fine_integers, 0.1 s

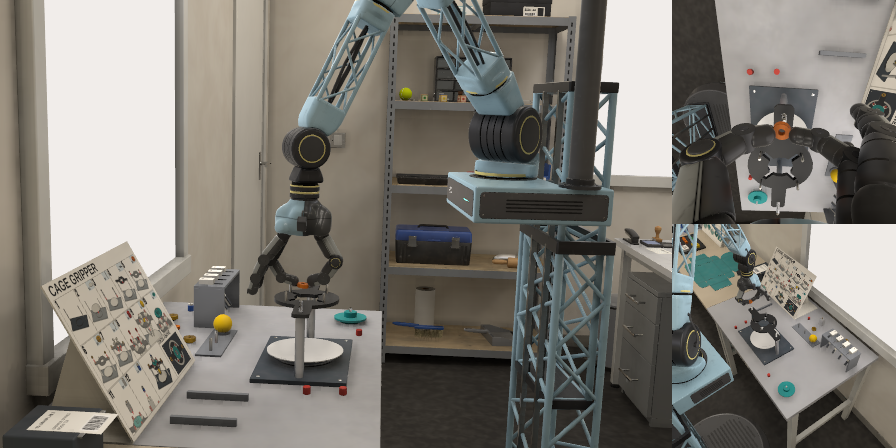R 537 328 206, 1 2 -100, 100 -7 1, 15, tips 0 -23 158, 30 95 176, 0 16 160, -30 95 176. Base. Camera 516 1873 574, -3 -99 -15, -100 2 3
53741,32834,20630,-22984,-21324,-298,1543,0,-2268,15784,3034,9493,17599,0,1606,15955,-3034,9480,17612,0,0,0

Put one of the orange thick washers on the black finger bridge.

53852,32395,20665,-22988,-21358,-187,83,0,-679,14859,3034,9436,17625,0,-596,14648,-3034,9447,17622,14,1,3
